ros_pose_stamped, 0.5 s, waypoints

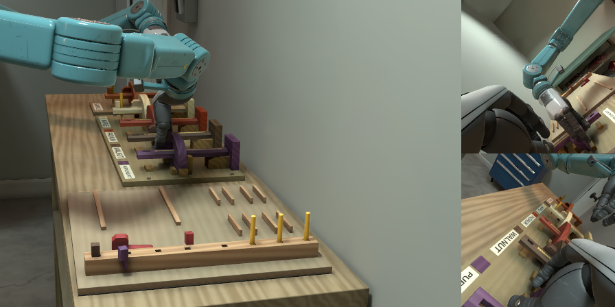R 494 -109 55, -1 3 -100, 3 100 3, 15, tips 31 25 124, 15 68 125, 6 43 74. L 515 29 166, 4 -53 -85, -6 85 -53, 5, tips 16 -37 125, 21 -56 125, 4 -57 125. Base. Camera 221 -1396 424, 30 91 -28, 95 -30 4
right_pose: {position: {x: 0.4937, y: -0.1093, z: 0.0546}, orientation: {x: -0.016, y: -1.000, z: -0.017, w: 0.006}}
right_gripper: {position: 0.0150}
right_thumb: {thumb_x: 0.0308, thumb_y: 0.0255, thumb_z: 0.1239}
right_index: {index_x: 0.0154, index_y: 0.0677, index_z: 0.1254}
right_middle: {middle_x: 0.0058, middle_y: 0.0432, middle_z: 0.0739}
left_pose: {position: {x: 0.5153, y: 0.0289, z: 0.1658}, orientation: {x: -0.035, y: 0.961, z: -0.275, w: 0.010}}
left_gripper: {position: 0.0052}
left_thumb: {thumb_x: 0.0155, thumb_y: -0.0366, thumb_z: 0.1248}
left_index: {index_x: 0.0210, index_y: -0.0562, index_z: 0.1250}
left_middle: {middle_x: 0.0036, middle_y: -0.0573, middle_z: 0.1253}
base: {forward: 0.0000, left: 0.0000, turn_left: 0.000}

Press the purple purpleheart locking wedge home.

right_pose: {position: {x: 0.5061, y: -0.1115, z: 0.0534}, orientation: {x: -0.009, y: -1.000, z: -0.019, w: 0.000}}
right_gripper: {position: 0.0121}
right_thumb: {thumb_x: -0.0055, thumb_y: 0.0284, thumb_z: 0.1202}
right_index: {index_x: 0.0150, index_y: 0.0675, index_z: 0.1257}
right_middle: {middle_x: 0.0057, middle_y: 0.0433, middle_z: 0.0742}
left_pose: {position: {x: 0.5187, y: 0.0286, z: 0.1642}, orientation: {x: -0.035, y: 0.961, z: -0.275, w: 0.009}}
left_gripper: {position: 0.0058}
left_thumb: {thumb_x: 0.0156, thumb_y: -0.0364, thumb_z: 0.1248}
left_index: {index_x: 0.0209, index_y: -0.0564, index_z: 0.1250}
left_middle: {middle_x: 0.0036, middle_y: -0.0578, middle_z: 0.1258}
base: {forward: -0.0001, left: 0.0000, turn_left: 0.000}
